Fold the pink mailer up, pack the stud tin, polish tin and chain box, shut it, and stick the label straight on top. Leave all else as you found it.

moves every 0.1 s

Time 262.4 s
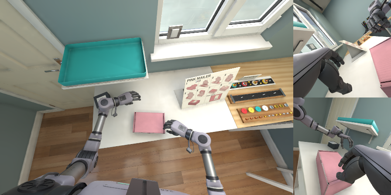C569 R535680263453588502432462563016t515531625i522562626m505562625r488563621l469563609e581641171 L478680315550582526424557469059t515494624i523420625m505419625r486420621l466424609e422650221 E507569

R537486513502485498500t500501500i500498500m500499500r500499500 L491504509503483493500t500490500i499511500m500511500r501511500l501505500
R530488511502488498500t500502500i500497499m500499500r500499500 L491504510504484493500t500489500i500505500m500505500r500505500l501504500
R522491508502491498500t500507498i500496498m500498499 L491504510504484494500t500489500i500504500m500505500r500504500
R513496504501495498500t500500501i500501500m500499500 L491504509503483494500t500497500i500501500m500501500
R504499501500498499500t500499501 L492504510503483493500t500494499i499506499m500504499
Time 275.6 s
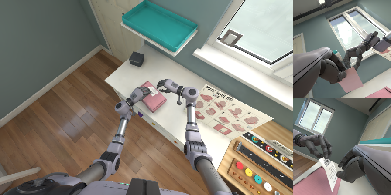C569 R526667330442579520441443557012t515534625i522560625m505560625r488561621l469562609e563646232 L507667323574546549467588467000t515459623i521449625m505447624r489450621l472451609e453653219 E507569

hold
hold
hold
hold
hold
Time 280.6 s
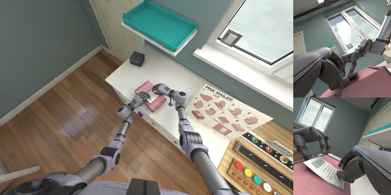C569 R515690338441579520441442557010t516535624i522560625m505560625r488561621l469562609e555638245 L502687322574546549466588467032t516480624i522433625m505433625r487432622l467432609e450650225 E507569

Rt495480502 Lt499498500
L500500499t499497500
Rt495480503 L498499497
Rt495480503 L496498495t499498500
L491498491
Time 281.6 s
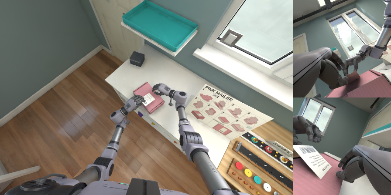C569 R515690338441579520442442557011t516534624i522560625m505560625r488561621l469562609e555638245 L489681311574547549466588467027t514475624i522433625m505433625r487432622l467432609e442651211 E507569

Rt492480502 L474483477t501500500
R501506498t492480502 L481488483
R501501498 L490493491
R501496498
R501494498 L501500499t500501501
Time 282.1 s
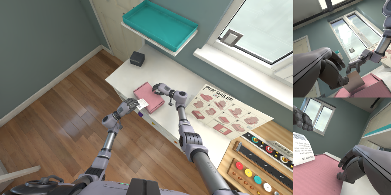C569 R515689338442579520441442557017t512528625i522560625m505560625r488561621l469562609e555639244 L481675304574546549466588467027t515475624i522433625m505433625r487432622l467432609e434650201 E507569

R500493496t497487500
R491496490t499493500
R484499485t502500500
R484503486t505512499
R489507490t505515499
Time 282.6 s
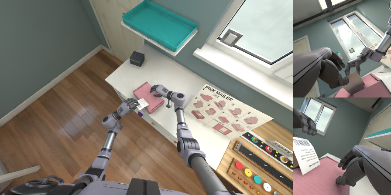C569 R510687333442579520441443557025t511520626i522560625m505560625r488561621l469562609e551643237 L481676304574546549466588467028t515476625i522433625m505433625r487432622l467432609e434650201 E507569

R495511496t504513499
R499512499t502507499
R500508500
R500505499 Lt500500499
hold
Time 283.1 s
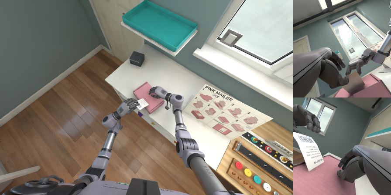C569 R509691332442579520441442557008t516537623i522560625m505560625r488561621l469562609e551643237 L481676304574546549466588467028t515476625i522433625m505433625r487432622l467432609e434650201 E507569

R499501499t499495501
R499497499t499494502
R499493500t499493502
R500490499
R498490498t500499500
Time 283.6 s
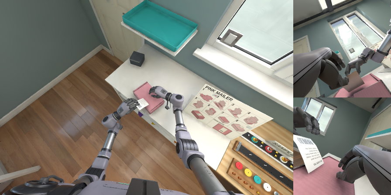C569 R509688332442579520441443557014t514531625i522560625m505560625r488561621l469562609e550643236 L481676304574546549466588467028t515476624i522433625m505433625r487432622l467432609e434650201 E507569

R490494492t500502499
R483498485 Lt499499501
R483504485
R488508490
R495511496
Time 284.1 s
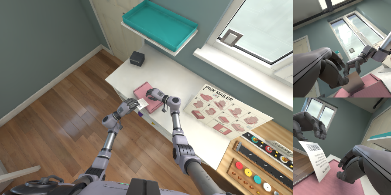C569 R502688326442579520441443557012t515533624i522560625m505560625r488561621l469562609e546646229 L481676304574546549466588467027t514475625i522433625m505433625r487432622l467432609e434650201 E507569

R499512499
R500507500 Lt501500500
Rt500498501
hold
Rt499496502 Lt500501499
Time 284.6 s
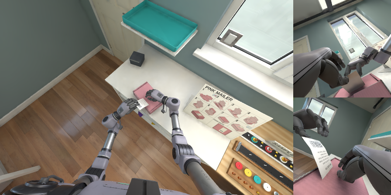C569 R502691326442579520441442557009t516536623i522560625m505560625r488561621l469562609e546646230 L481676304574546549466588467027t515475625i522433625m505433625r487432622l467432609e434650201 E507569

Rt499495502
Rt499494501
Lt500501500
Rt499493501
Rt498493502
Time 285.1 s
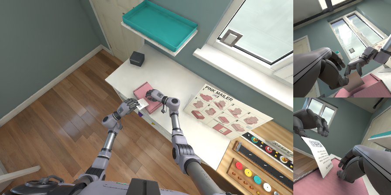C569 R502691326442579520441442557009t516536623i522560625m505560625r488561621l469562609e546646230 L481676304574546549466588467028t515476624i522433625m505433625r487432622l467432609e434650201 E507569

Rt498492502
hold
Rt498491502
R502492497t498487502i500504500m500503500r500503500l499503500 Lt500499500
R505471494t498482501i501507500m500507500r499507500l499506500
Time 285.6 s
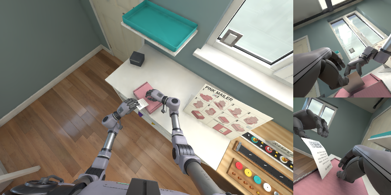C569 R502690325442579520441443557016t515531625i522561625m505561625r488561621l469563609e546646229 L481676304574546549466588467028t515476624i522433625m505433625r487432622l467432609e434650201 E507569

R513458488t500486500i501510500m500510500r499510500l498509500
R523460479t501493499i501511500m500511500r499510500l498510500 Lt500500501
R530465472t501499499r499508500 Lt500500501
R531468470
R524475476
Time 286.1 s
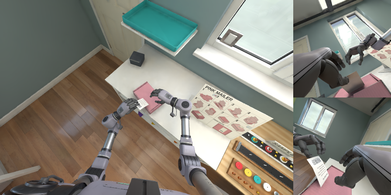C569 R514669314442579520441443557040t515519624i523574625m505574625r487574621l466574609e555650215 L481676304574546549466588467028t515476625i522433625m505433625r487432622l467432609e434650201 E507569

R511487488
hold
R499500501
Lt500500499
hold
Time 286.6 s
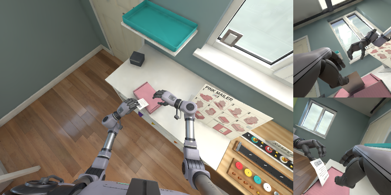C569 R517666311442579520441443557040t515519624i523574625m505574625r487575621l466575609e557650212 L481676304574546549466588467028t515475625i522433625m505433625r487432622l467432609e434650201 E507569

hold
hold
hold
hold
hold
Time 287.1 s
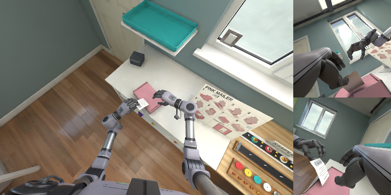C569 R517666311442579520441443557040t515519624i523574625m505574625r487575621l466575609e557650212 L481676304574546549466588467028t515475624i522433625m505433625r487432622l467432609e434650201 E507569

hold
R501504505t500501500m500499500l500499500 L506495507500502500500
R501509511500501500500t500505500i500496500m500496500r500496500l501495500 L514490514500503500500
R501510514t500508500i499493500m500492500r501493500l502492500 L524491523
R501511512t500511500i499490500m500490500r501490500l502490500 L531497528
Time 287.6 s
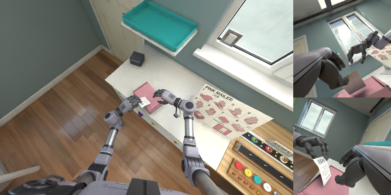C569 R517669315442579520442442557033t515523624i523571625m505570625r487571621l467570609e557649215 L487673309575546547466588468028t515475624i522433625m505433625r487432622l467432609e438651207 E507569

R502511511500501499500t500510500i499490500m500495500r501489500l501495500 L535500531
R501511512t500503500i500495500m500495500r500495500l501495500 L533502530t499500501
R500510513500501500500t500503500i500496500m500496500r500496500 L520509518498500502500
R500511512500501500500t500502499i500498499m500498499 L506516506497500504500
R500511511500501500500t501511497i499493498m500497499 L497520498497500505500
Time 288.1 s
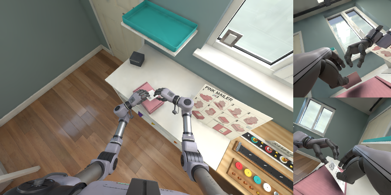C569 R518675321443579521442443558014t515532624i522561625m505562625r488561622l469562609e556648221 L500677321574549545463587466028t514476625i522433625m505433625r487432622l467432609e447651220 E507569

R500511511500501500500t500501500i500499500m500499500 L495518497496500505500
R501510512t501504499i500499500m500498500 L496516497496500506500
R501510512500501500500t500495501i500503501m500500501 L497514498496500506500t501500499
R501510512500502500500t500497501 L498512498496500505500
R500510511 L498508499497500503500
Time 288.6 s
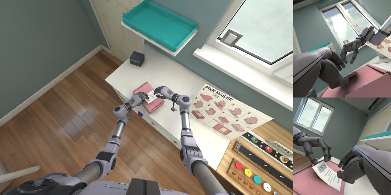C569 R518681328443579522444442559011t515534624i522560625m505560626r488561622l469562609e556646228 L498686320569559541455580460028t515475624i522433625m505433625r487432622l467432609e445651219 E507569

R500506507 L499505499t500501500
hold
hold
hold
hold
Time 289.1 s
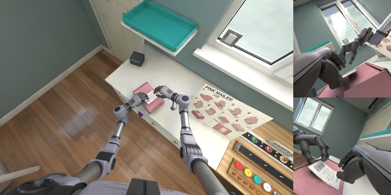C569 R518682330443579522444443560013t515533624i522560625m505561626r488561622l469562609e556646230 L497687319568561541454579459028t515476624i522433625m505433625r487432622l467432609e445651220 E507569

hold
hold
L499500500500501500500
L499500500500503500500
L498500500500504501500t500499500
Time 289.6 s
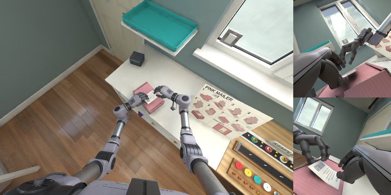C569 R518682330443579522444443560013t515533624i522560625m505561626r488561622l469562609e556646230 L497687319569561539453579460028t515476624i522433625m505433625r487432622l467432609e445651220 E507569

L498500500500503501500
hold
L500500499
hold
hold
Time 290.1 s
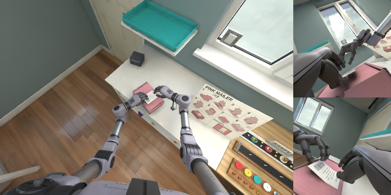C569 R518682330443579522444443560013t515533624i522560625m505561626r488561622l469562609e556646230 L497687319570561537452579462027t515475624i522433625m505433625r487432622l467432609e444651221 E507569

R490509508500501500500
R482518514 Lt501501500
R484517512
R493514506
R497512501
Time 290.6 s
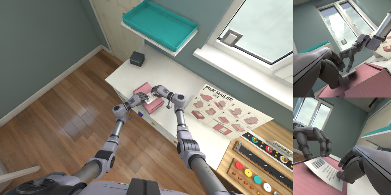C569 R513689334443579523444443560013t515533624i522560625m505561626r488561622l469562609e552643236 L497687319570561538452579462028t515476624i522433625m505433625r487432622l467432609e444651221 E507569

R498509500 L500500500499501500500
L501500501495501505500
R500504499 L502500501492500511500
Rt498494502 L501500501490500514500t499500500
Rt498493502 L501501502489500514500
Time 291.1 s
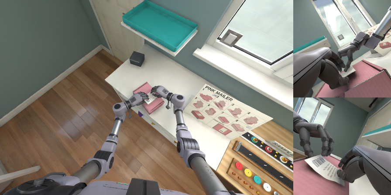C569 R512691334443579523444442560007t517538623i522560625m505561626r488561622l469562609e552643237 L497687319563571531444570456028t515476624i522433625m505433625r487432622l467432609e442651221 E507569

Rt497491502 L501501503490500513500
Rt497490502 L502501502490500513500t500499500
Rt497489502 L502501501489500514500t500498500
Rt497489503 L501501502490500513500
Rt497488503 L499500501493500509500
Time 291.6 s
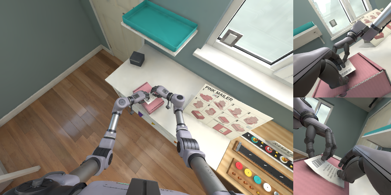C569 R512691334443579523444442560008t516537623i522560625m505561626r488561622l469562609e552643237 L498689320540591514428540443026t515474624i522433625m505433625r487432622l467432609e441650225 E507569

Rt496487503 L497500499
L497501498499500502500
Rt496486503 L497501498499500502500
Rt496486503 L498500498499500501500
Rt495485503
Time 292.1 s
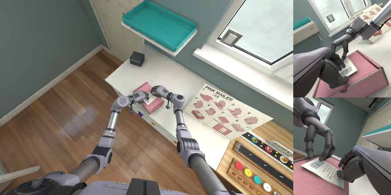C569 R512690335443579523445442560009t516536624i522560625m505561626r488561622l469562609e552643237 L496689319535593511426534442026t515474624i522433625m505433625r487432622l467432609e440650226 E507569

hold
Rt495484502
hold
R500505498t495483502 L500498499
R501500498 L495489497
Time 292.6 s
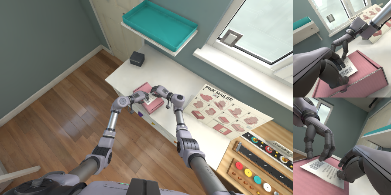C569 R512690335443579523445442560010t516536624i522560625m505561626r488561622l469562609e552643237 L496689319535593510426534442026t515474624i522433625m505433625r487432622l467432609e440650226 E507569

R501495498t494483502 L488480493500500499500
R500492497t495484502 L479473488502500497500
R498492496t497489501 L473470484503500496500
R491495489t500495501 L470469482504500495500
R484498484t502505500 L471471483504500495500
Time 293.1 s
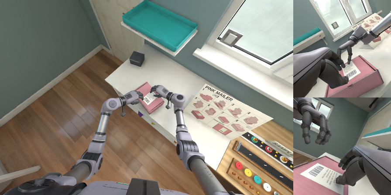C569 R510687332443579523444443560027t510519626i522560625m505561626r488561622l469562609e550645233 L484674313540591515428541443026t515474624i522433625m505433625r487432622l467432609e426650218 E507569

R485504485t504512499 L482482489
R489507490t504512498 L494494497
R496511496t503509498 L501500501500501499500
R499513499
R500509500
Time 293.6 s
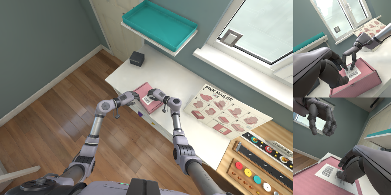C569 R505691328443579523444442560010t516536623i522560625m505561626r488561622l469562609e547646229 L480670310543589516429544445026t515474624i522433625m505433625r487432622l467432609e419648216 E507569

Rt499497501
Rt498495502
R499502500t498493502
R499497500t498492502
R499492500t497491502
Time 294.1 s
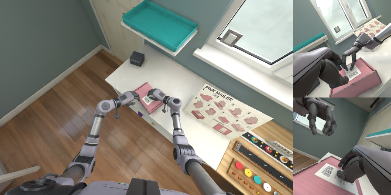C569 R505690328443579523444443560012t515534624i522560625m505561626r488561622l469562609e547646229 L480670310543589516429544445026t515474624i522433625m505433625r487432622l467432609e420648216 E507569

R499489499t498492502
R498489498t499498500
R490493491t501502499
R483498485t501504499
R483504485
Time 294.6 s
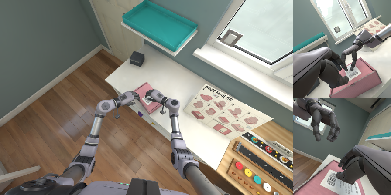C569 R500687323443579523444443560013t515532624i522560625m505561626r488561622l469562609e544647224 L480670310543589516429544445026t515474624i522433625m505433625r487432622l467432609e420648216 E507569

R489508491
R495511496
R498513498500500500500
R500509500
R500505500
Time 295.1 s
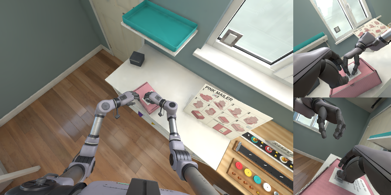C569 R498691321443579523444442560008t516537623i522560625m505561626r488561622l469562609e542648223 L480670310543589516429544445026t515474624i522433625m505433625r487432622l467432609e420648216 E507569

Rt499496501
Rt499494502
Rt498493502
Rt498492502
Rt498491502
hold
Rt497490502
Rt497489502
Rt497489503 L499500500
Rt497488503
Rt497488503
R500504499t497487502
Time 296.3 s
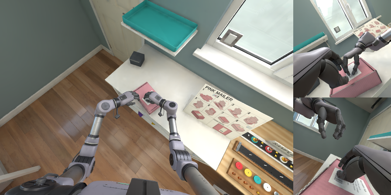C569 R498691322443579523444442560009t516536624i522560625m505561626r488561622l469562609e542648223 L480670310543589516429544445026t515474624i522433625m505433625r487432622l467432609e419648216 E507569

hold
Rt496486502
R502493497t496482502i500503500m500503499r500503500l499503500
R505472494t496477502i501507500m500507499r499507500l499506500
R512459487t498478500i501510500m500510500r499510500l498509500
R520459479t502494499i501511500m500511500r499510500l498510500
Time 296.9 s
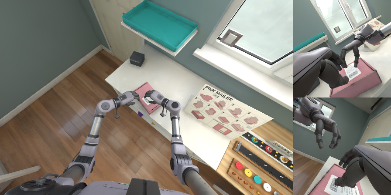C569 R502678318444579523444443560042t512512625i522569625m505569625r487569622l467569609e543649218 L480670310543589516429544445026t515474624i522433625m505433625r487432622l467432609e419648216 E507569

R526463472t503503499r499507500 L500500500
R528466470t503507499m500504500
R522473476
R510488488t500503500r500501500
hold
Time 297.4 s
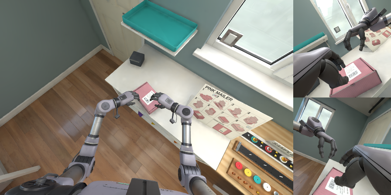C569 R512666306443579523444443560041t515519624i523574625m505574625r487574622l466575609e552651205 L480670310543589516429544445026t515474624i522433625m505433625r487432622l467432609e419648216 E507569

Rt500501500
hold
hold
hold
hold
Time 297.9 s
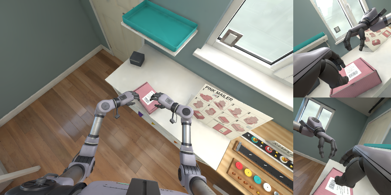C569 R512666307443579523444443560040t515519624i523574625m505574625r487575622l466575609e552651205 L480670310543589516429544445026t515474624i522433625m505433625r487432622l467432609e419648216 E507569

hold
hold
hold
hold
hold
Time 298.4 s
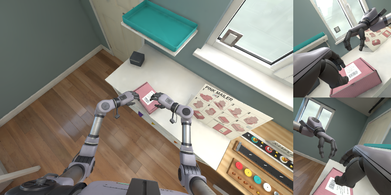C569 R512666307443579523444443560040t515519624i523574625m505574625r487575622l466575609e552651205 L480670310543589516429544445026t515474624i522433625m505433625r487432622l467432609e419648216 E507569

done
